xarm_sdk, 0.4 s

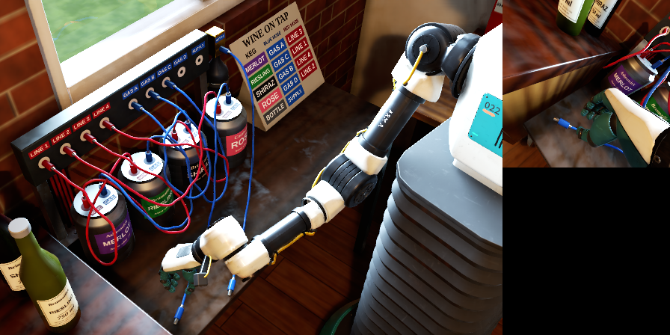R 557 -362 83, 8 5 -100, 54 -84 0, 22, tips 15 28 124, 21 65 125, 4 66 125, -12 66 122, -28 67 109. Base. Camera 888 249 1187, -46 -52 -72, -75 66 1
arm.set_servo_cartesian([556.8, -361.6, 82.9, -179.8, -5.3, 32.6])
arm.set_gripper_position(196)
arm.move_thumb(15.4, 28.2, 124.4)
arm.move_index(21.3, 64.9, 125.3)
arm.move_middle(4.2, 65.8, 125.2)
arm.move_ring(-12.5, 66.2, 121.7)
arm.move_little(-28.0, 67.4, 109.2)
base.move(0.0, 0.0, 0.0)

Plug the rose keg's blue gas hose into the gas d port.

arm.set_servo_cartesian([566.8, -356.5, 54.1, -180.2, -5.5, 33.2])
arm.set_gripper_position(197)
arm.move_thumb(15.2, 27.4, 124.2)
arm.move_index(21.3, 65.4, 125.4)
arm.move_middle(4.4, 66.2, 125.0)
arm.move_ring(-12.6, 66.7, 121.3)
arm.move_little(-27.9, 67.5, 109.2)
